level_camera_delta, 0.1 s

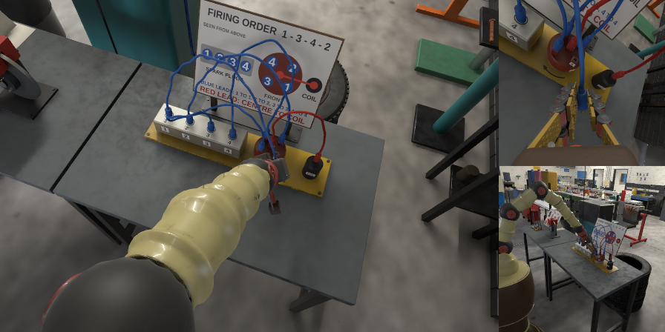R 134 800 417, 31 81 50, 89 -43 14, 15. Base. Camera 993, 6 88 47, 100 -7 0

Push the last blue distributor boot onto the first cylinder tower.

R493488504516505511485 B500500500
